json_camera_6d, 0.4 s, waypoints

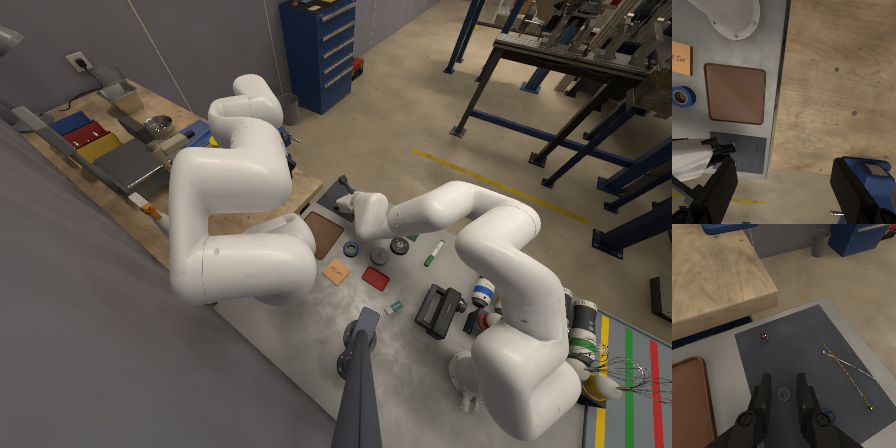R 29 -93 935, -37 -13 92, 85 -44 28, 26. L -196 -169 734, 0 54 84, -89 -38 24, 89. Camera 794, 0 -54 -84
{"right": {"position": [0.029, -0.093, 0.935], "rotation": [-0.370, -0.888, -0.272, 0.853, -0.441, 0.279], "gripper": 0.026}, "left": {"position": [-0.196, -0.169, 0.734], "rotation": [-0.453, 0.753, -0.478, -0.892, -0.383, 0.243], "gripper": 0.089}}

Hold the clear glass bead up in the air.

{"right": {"position": [0.029, -0.083, 0.953], "rotation": [-0.371, -0.888, -0.272, 0.853, -0.441, 0.279], "gripper": 0.026}, "left": {"position": [-0.196, -0.169, 0.734], "rotation": [-0.453, 0.753, -0.478, -0.891, -0.383, 0.243], "gripper": 0.089}}
